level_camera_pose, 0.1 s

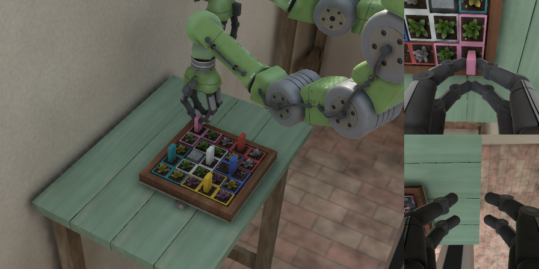R 72 825 1340, 0 100 0, 50 0 87, 36, tips 19 -26 147, 18 26 146, -18 26 147, -18 -26 146. L 25 927 1162, 0 100 -2, -87 1 50, 6, tips 18 10 146, 18 -12 146, -18 -5 146, -18 6 145. Base. Camera 1005, 2 65 76, 100 -3 0
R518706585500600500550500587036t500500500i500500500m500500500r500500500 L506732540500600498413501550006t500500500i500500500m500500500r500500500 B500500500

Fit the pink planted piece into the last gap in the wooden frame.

R518706585501600500550500587036t500499500 L506733540500600498413501550000t500483492i500524488m500522488r500478488
